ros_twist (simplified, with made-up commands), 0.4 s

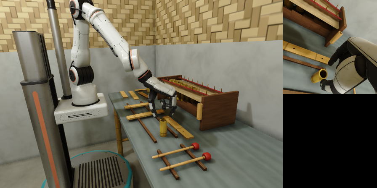R 415 -388 120, 0 0 -100, 97 -25 0, 30, tips 21 31 177, 22 103 178, 9 62 105, -14 57 94, -30 56 85. Base. Camera 111 -1031 434, 28 91 -29, 95 -31 -4

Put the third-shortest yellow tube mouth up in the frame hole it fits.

twist: {linear: {x: -0.001, y: -0.001, z: -0.008}, angular: {x: -0.01, y: -0.01, z: 0.00}}
gripper: {position: 0.026}
thumb: {thumb_x: 0.000, thumb_y: 0.009, thumb_z: -0.001}
index: {index_x: -0.001, index_y: -0.008, index_z: -0.001}
middle: {middle_x: 0.000, middle_y: 0.000, middle_z: 0.000}
ring: {ring_x: 0.000, ring_y: 0.000, ring_z: 0.000}
little: {little_x: 0.000, little_y: 0.000, little_z: 0.000}
cmd_vel: {linear: {x: 0.000, y: 0.000}, angular: {z: 0.000}}
